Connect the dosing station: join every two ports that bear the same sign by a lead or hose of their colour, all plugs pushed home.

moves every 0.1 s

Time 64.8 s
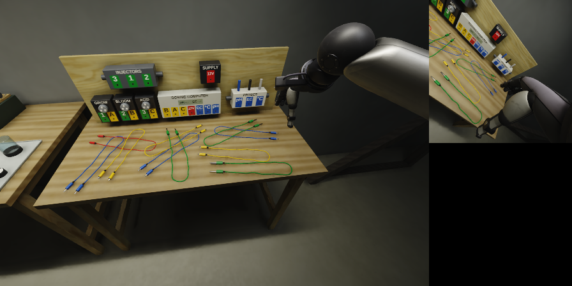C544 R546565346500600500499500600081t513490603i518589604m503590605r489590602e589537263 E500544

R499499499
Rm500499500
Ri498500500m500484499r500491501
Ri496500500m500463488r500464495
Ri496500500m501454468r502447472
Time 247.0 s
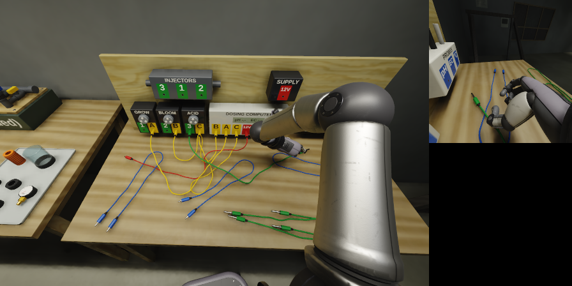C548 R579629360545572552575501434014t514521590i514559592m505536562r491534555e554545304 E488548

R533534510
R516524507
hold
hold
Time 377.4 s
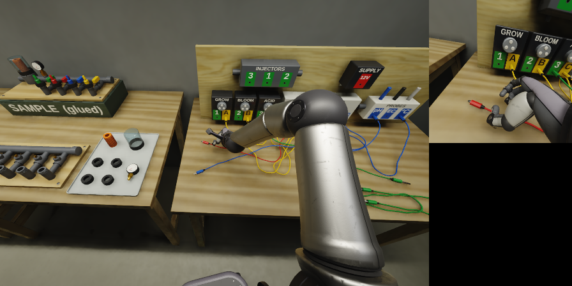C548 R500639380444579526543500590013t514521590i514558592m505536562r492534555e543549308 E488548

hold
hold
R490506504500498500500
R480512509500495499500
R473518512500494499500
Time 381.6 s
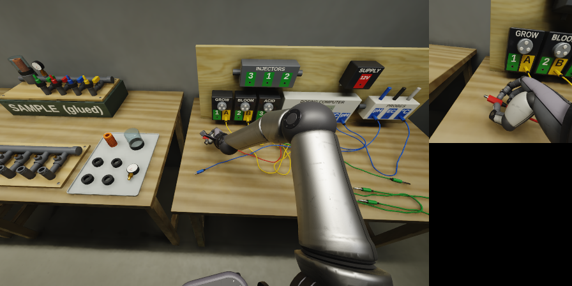C548 R491640381436572528537496593002t514527590i515546592m505537553r492536547e545556310 E488548

R523481449523497496500t502514493i503487492
R528485445522491494500t502517491i503485489
R531488446518483495500t503519489i504483487
R532490446514477497500t503520488i504481486
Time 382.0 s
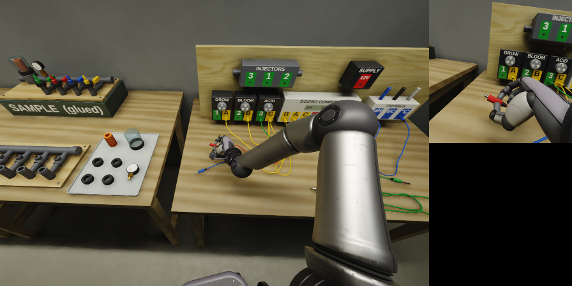C548 R500634365437566541529471591002t514527590i516546592m505537553r492536547e559553306 E488548

R533492448509471500500t504522486i505479483
R532494448505468501500t503523485i505479482
R532497451501466500500i505479482e555500460
R531500454498466499500t503523485e540497465
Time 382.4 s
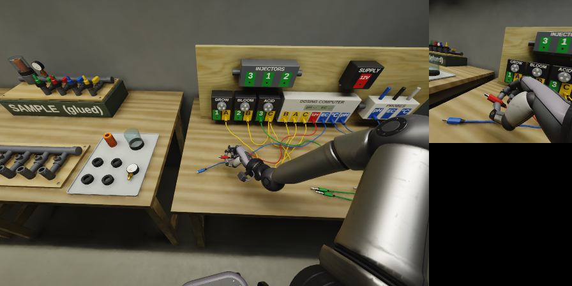C548 R510631347425563523497463593001t514528591i516546592m505537553r492536547e579553295 E488548

R530504459494467496500
R529507464491468493500
R527511469488469488500
R525513474486471485500
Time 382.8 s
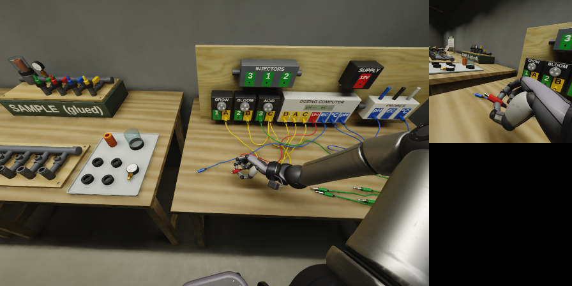C548 R520633333426567490461471587001t514528591i516546592m505537553r492536547e581547290 E488548

R521516480486475481500
R516518485487479480500
R508521488491484483500t503521486i505480483m500501500
R501523489494489487500t503517490i504483488m500501499r500500499
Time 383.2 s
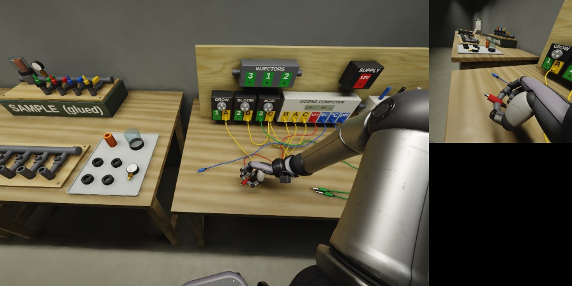C548 R526639326448576462436494576001t514528591i516546592m505538553r492536547e567541297 E488548

R495523489t502513493i503487491
R491522489499498496500t501511494i502489492e499513508
R490519489e505514505
R490516490e505512504
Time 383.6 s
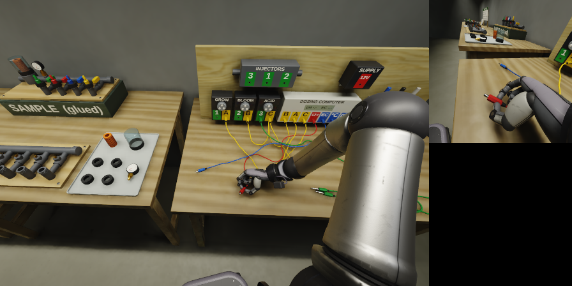C548 R525646323455578457432500573002t514527591i516546592m505538552r492536546e565545300 E488548

R491512491e504510503
R492509493t502509496i500491495e504508502
R494505495t501503499i500497499
Rt500499500i500501500
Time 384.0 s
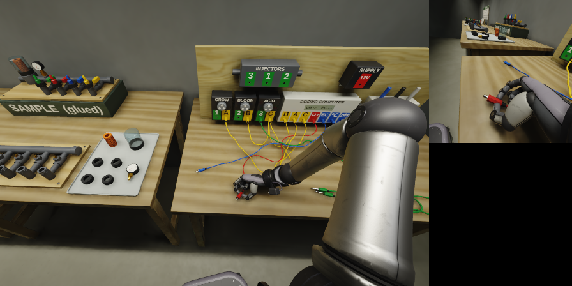C548 R522651320455579458432500573003t514527591i517546592m505538552r492536546e566548301 E488548

Rt500498500i500502500
Rt500497499i500503499
Rt500496500i500504500
Rt500494500i499509500m500499504r500499504
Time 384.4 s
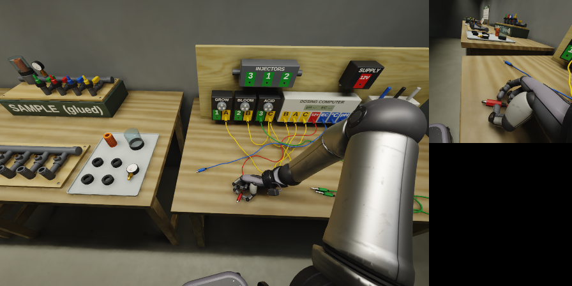C548 R522651320455579458432500573008t513523590i517550592m505538552r492536546e566548301 E488548

Rt501498500i498508500m500499507r500498506
Rm500500506r500498506
Ri498502500m500500505r500499505
Rm500499504
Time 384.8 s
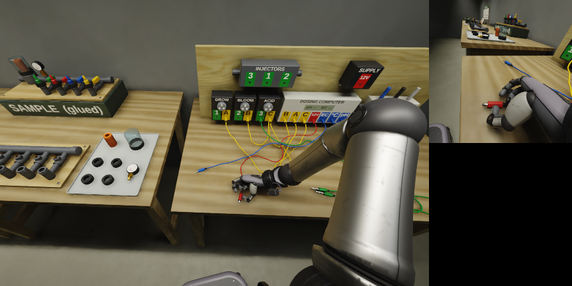C548 R522651320455579458432500573014t514521590i515557592m505537559r492534553e566548301 E488548

Rr500500503
R499498500m500500502
R500491500
R501482501r500500501
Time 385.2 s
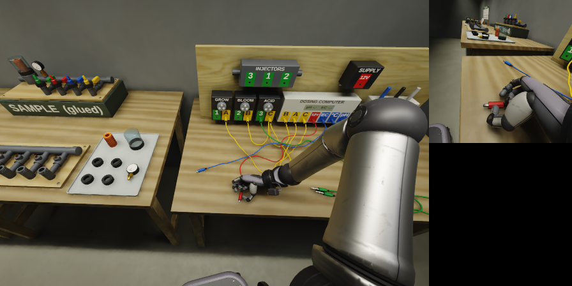C548 R522650320455579458432500573013t514521590i514558592m505537562r492534556e566547301 E488548

R506476506r499500500
R512474512r500500499
R519475518
R522478521
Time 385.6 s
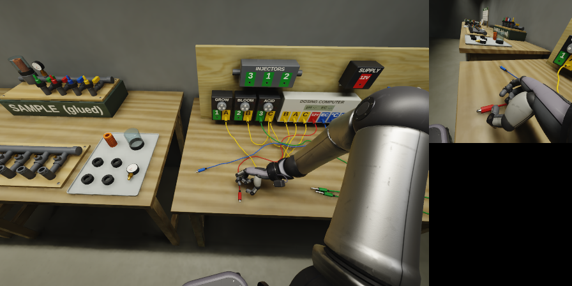C548 R525642324455579458432500573013t514521590i514558592m505537562r492534555e564541299 E488548

R517485516
R509492508
hold
hold
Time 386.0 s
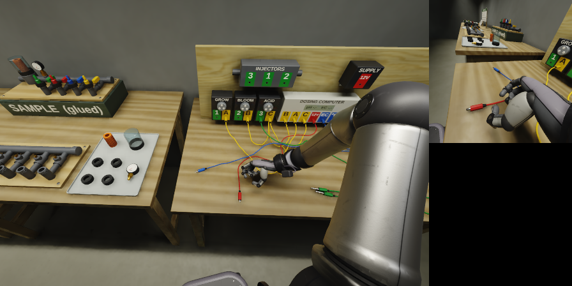C548 R530638328455579458432500573013t514521590i514558592m505537562r492534555e563540298 E488548

hold
R491487506501503500500e498491495
R482473513501506499500e492481490
R468460524502511498500e483471485
R457457532502516497500e475470486
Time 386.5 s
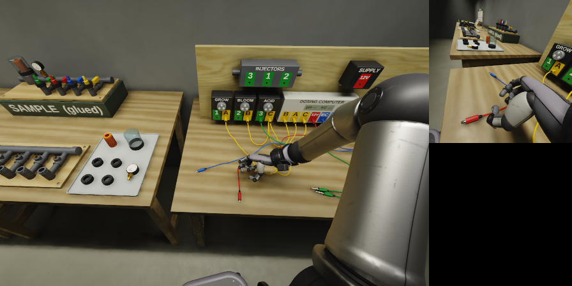C548 R525632332453579461436500577013t514521590i514558592m505537562r492534555e560535295 E488548

R447469540502520497500e472480494
R442487544502522497500e473495505
R444512542502520497500e480514518
R450531536502518498500e486529526
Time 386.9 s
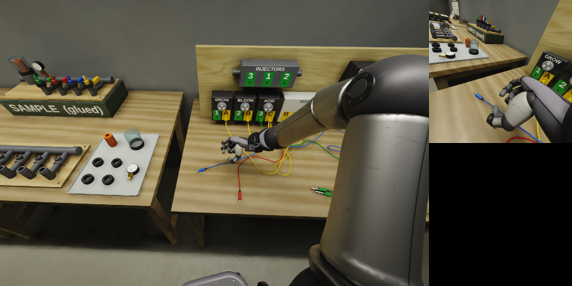C548 R507626346449582474455500589013t514521590i514558592m505537562r492534555e551531296 E488548

R462541522501512498500e492535527
R473541508
R485528500
R493514498
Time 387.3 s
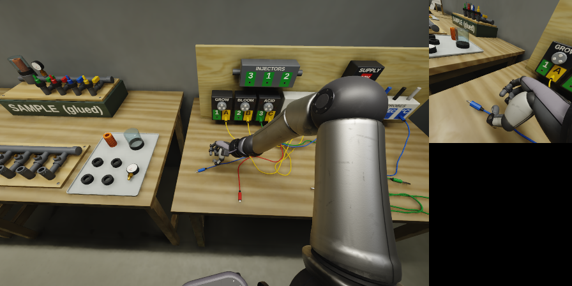C548 R496638351448583480465501594013t514521590i514558592m505537562r492534555e548541303 E488548

hold
hold
hold
R490507495
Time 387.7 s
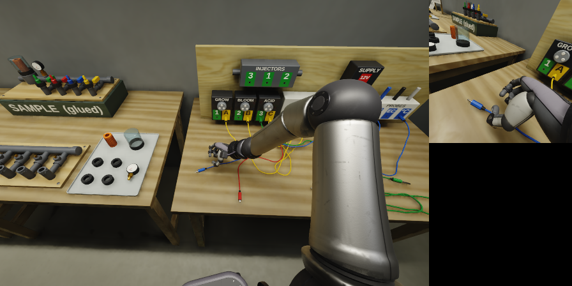C548 R496639351448583480465500594013t514521590i514558592m505537562r492534555e548542304 E488548

R481514491500500501500
R476519489
R478519490
R484519493
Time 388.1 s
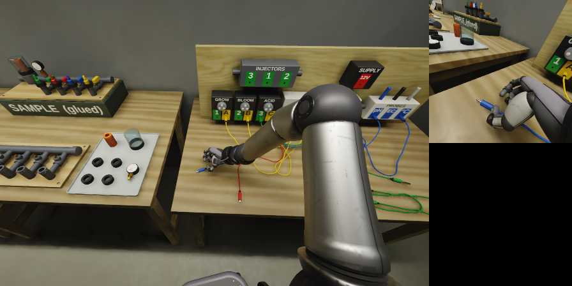C548 R490645349447583480465500594013t514521590i514558592m505537562r492534555e544546306 E488548

R489518495
R494516497
R497514498
hold
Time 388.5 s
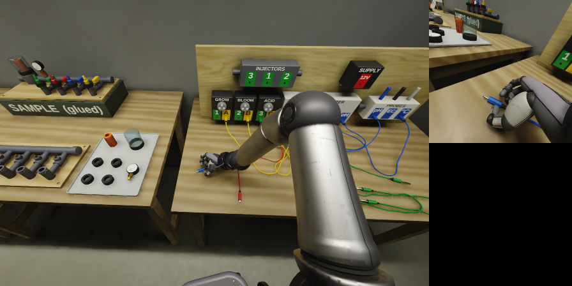C548 R487651348447583480465500594013t514521590i514558592m505537562r492534555e540550309 E488548

hold
hold
R499500499t500504500i500495499
Rt500505500
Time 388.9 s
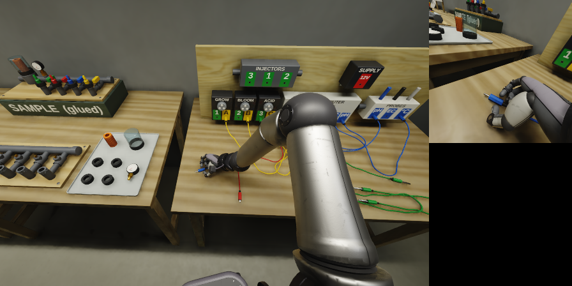C548 R487652348447583480465500594012t514522590i514557592m505537562r492534555e540551309 E488548

Ri501495500
Ri500495500
Ri500495500
Rt500502500i501495500
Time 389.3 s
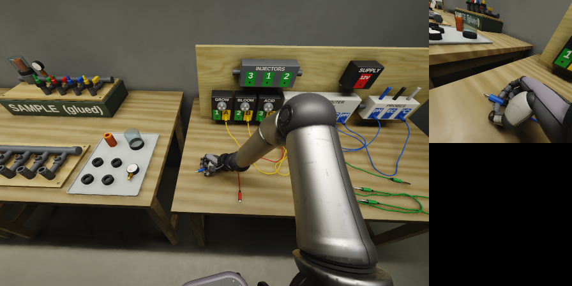C548 R487652348447583480465500594005t514526590i515550592m505537562r492534555e540551309 E488548

Rt500502500i501495500
Rt500499500i500499500
Rt501504498i501495497m500500499
Rt501508496i501491495m500500497r500500497
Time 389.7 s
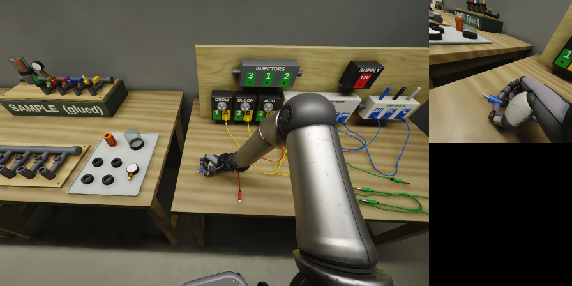C548 R487652348447583480465500594003t514526591i516548592m505537562r492534555e540551309 E488548

Rt501511495i502490494
Rm500500497
Rm500500497r500500498
R500497500r500500498
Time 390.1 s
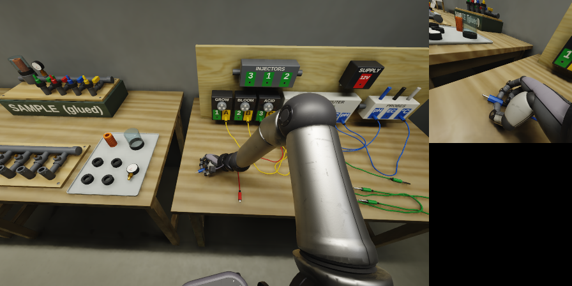C548 R487652348447583480465500594002t514527590i517547592m505537558r492534552e540551309 E488548

R500495500m500500497r500500498
R500493499
R499493499m500500498r500500498
R499494499m500500498
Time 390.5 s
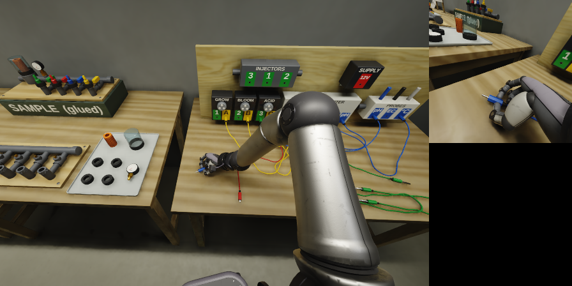C548 R487650348447583480465500594002t514527590i518547592m505537555r492534550e540550308 E488548

hold
Rm500501498r500501499
hold
hold
R501490499t502516491i501485490m500500501r500501499
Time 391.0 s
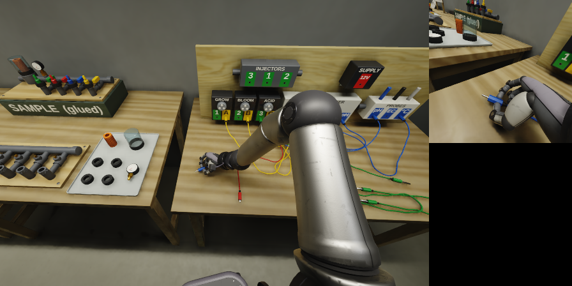C548 R487650348447583480465500594003t514527590i518547592m505538553r492535548e541549308 E488548

R504481500t504522486i503480484
R516480502t504523485
R529485505i505479483m500500499
R540487507499500502500t503521487i505480485e534495492
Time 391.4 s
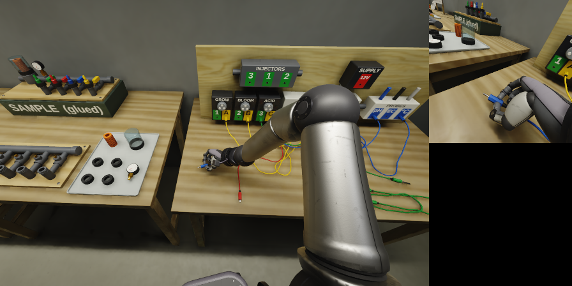C548 R491644348447583480465500594002t514528590i515547592m505538553r492536547e546545306 E488548

R543482508498500505500t503520488i505481486r500501500e533493490
R533468506497500510500i505481485
R520457502495500513500
R509452500494500515500
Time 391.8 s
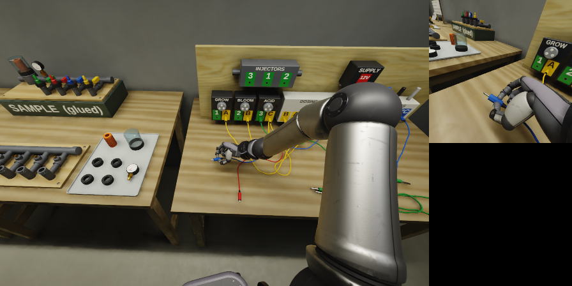C548 R503635351440577478465499594002t515528591i515547592m505538552r492537547e555542302 E488548

R503455499495499514500
R501469499496500509500
R500483499498500505500
R499494499
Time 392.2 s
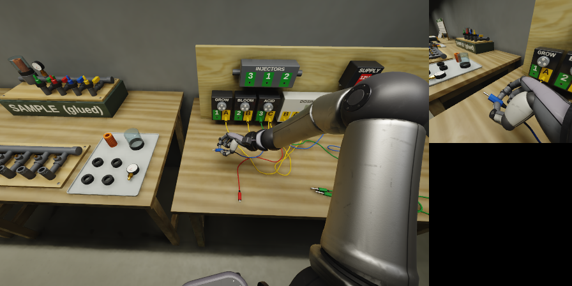C548 R504623351431567474465500594002t515528591i515547592m505538552r492537547e557536298 E488548

hold
hold
hold
B500497500
B500489500
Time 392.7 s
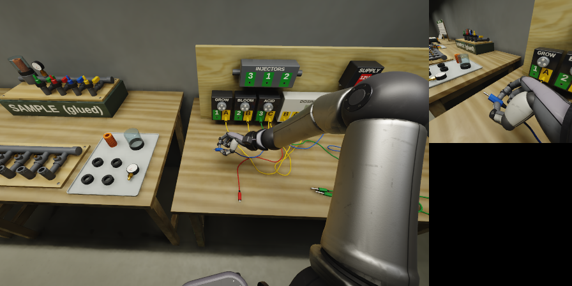C548 R504623351430567474465500594001t515528591i515547592m505538552r492537547e557536298 E488548

B501479500
Rt501520488 B501468500
B501458500
B501449500
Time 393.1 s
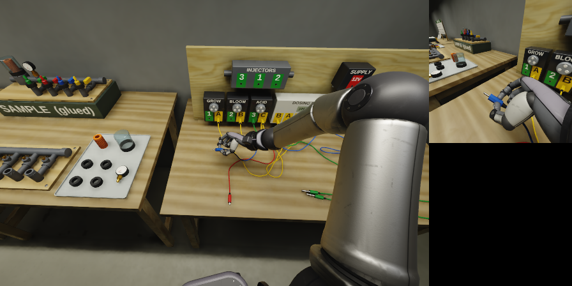C548 R504623351430567474465500594001t514528591i515547592m505538552r492537547e558536298 E488548

Rt501517490i504482486 B501442500
Rt500513493i503486490m500500499r500500499 B501437500
Rt500511495i503488492 B501433500
B501430500
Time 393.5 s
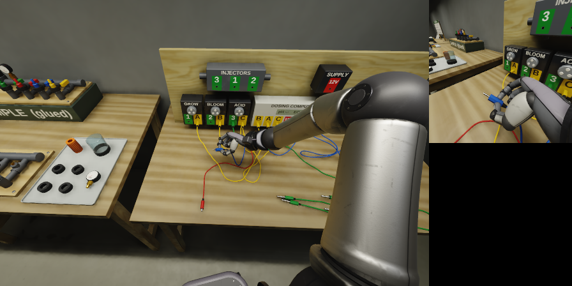C548 R504623351430567474465500594002t513528591i515547592m505538552r492537546e557536298 E488548

Rm500500501 B501430501
B501431501
B501434500
B501438500
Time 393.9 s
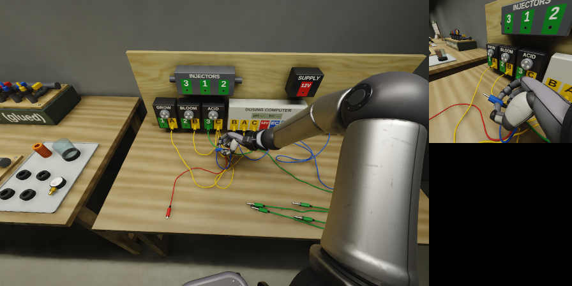C548 R504623351430567474465500594002t513528591i515547592m505538552r492537546e560536299 E488548

B501444500
B501452500
B501461500
B501471500
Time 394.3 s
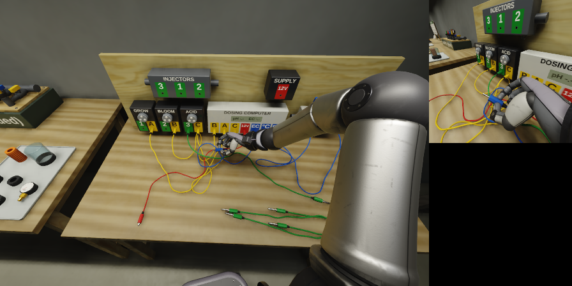C548 R503623351430567474465500594002t513528591i515547592m505538553r492537546e556536298 E488548

B500481500
Rt501512494i503487491 B500491500
R498499499t501513493i503486490
hold
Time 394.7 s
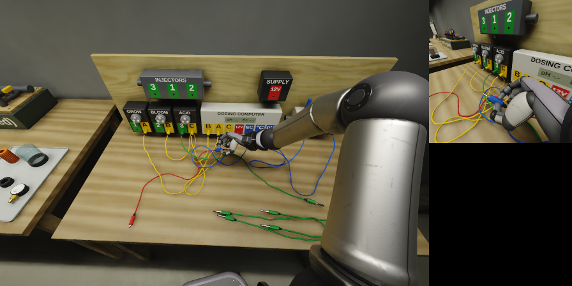C548 R503623351430567474465500594002t513528591i515547592m505538553r492537546e556536298 E488548

hold
hold
hold
hold
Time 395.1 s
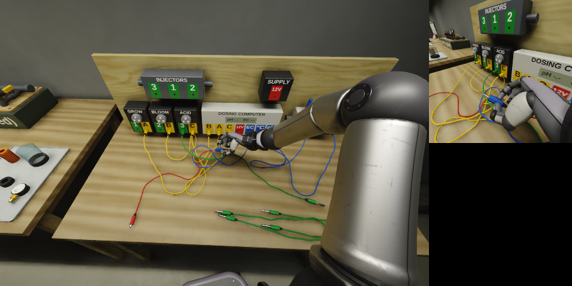C548 R504623351430567474465500594002t513528591i516547592m505538553r492537546e557537298 E488548

hold
R509494504501508504500
R520488509501516508500
R532483514503524512500
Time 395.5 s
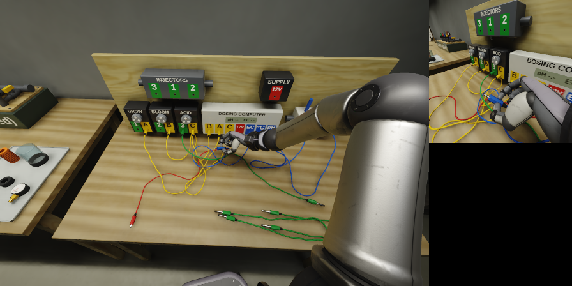C548 R506622352426564480472498596002t513528591i516547592m505538553r492537546e561537297 E488548

R538480516504528513500
R539480515505531513500
R539481513506532512500
R538483510506533510500
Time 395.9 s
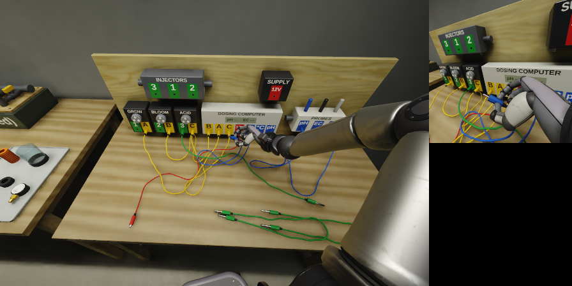C548 R519615359415552510507491599002t513528591i516547592m505538553r492537546e574538290 E488548

R538485507506534509500
R538487505505535506500t501514493i503485489
R538489502505535504500t502516491i504483487
R538491500504535502500t502519489i504481485
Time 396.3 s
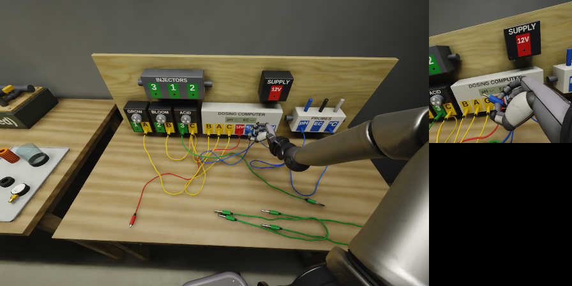C548 R532610362423543546545487588002t513528591i515547592m505538553r492537546e575535286 E488548

R538493498503536501500t503521487i505480483
R538495496502536500500t503522486i505478481
R538497494500536500500t503523485
R539499492498536499500
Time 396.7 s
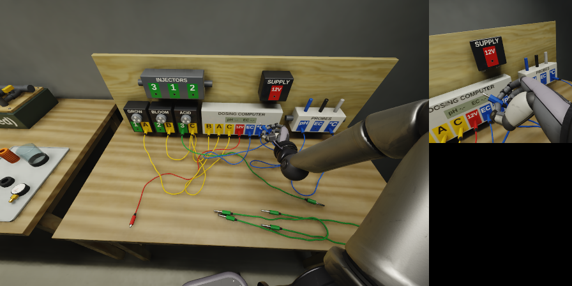C548 R546608362447541574577486562002t513528591i516546592m505538553r492537546e571531286 E488548

R540500490496535499500
R543503489493535500500
R546505488491535501500
R550508487489534502500
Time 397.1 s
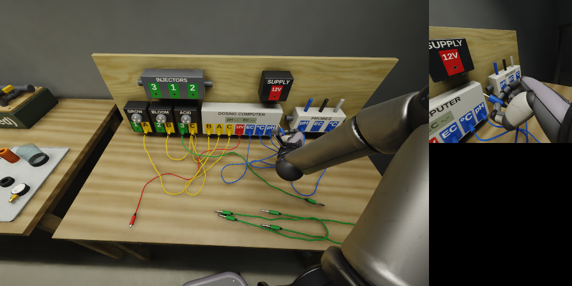C548 R562609359481547586595488528002t513528591i516547592m505538553r492537546e566528286 E488548

R554510487486532503500
R558514487483528505500
R563517488481525508500
R565520489480519510500
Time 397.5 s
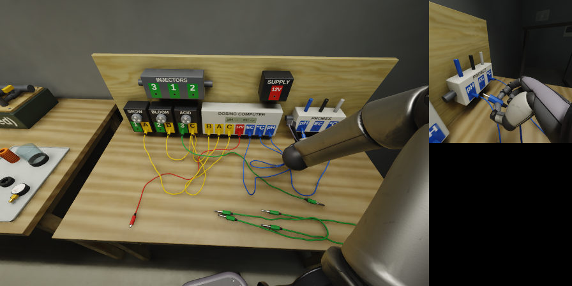C548 R582614355507562578600495495002t513528591i516547592m505538553r492537546e566527285 E488548

R566522492478513511500
R562524500477507511500
R553524510477503510500
R536523523479501508500
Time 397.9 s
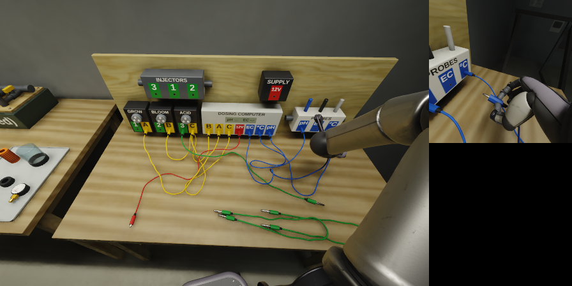C548 R603623354506581558598505483002t513528591i516547592m505538553r492537546e569530286 E488548

R518520530483499505500
R505513524489499503500
R500506512
R499501503
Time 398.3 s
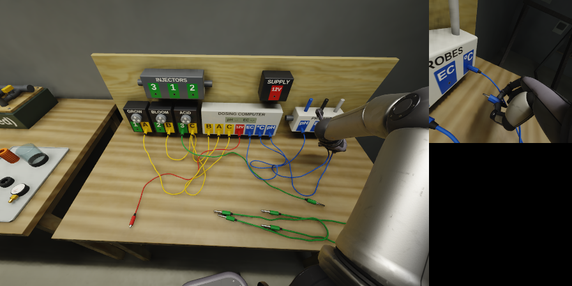C548 R608629361502590544598507483002t513528591i516547592m505538553r492537546e570537292 E488548

Rt502519489i504481484
Rt501514492i503484488m500501499
Rt500510495i502487491
Rm500500499
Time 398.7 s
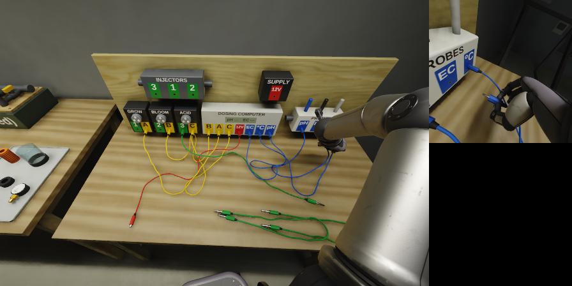C548 R608629361502590544598507483002t513528591i516546592m505539552r492537546e570538292 E488548

Ri502488491m500499500
R498498498
hold
hold
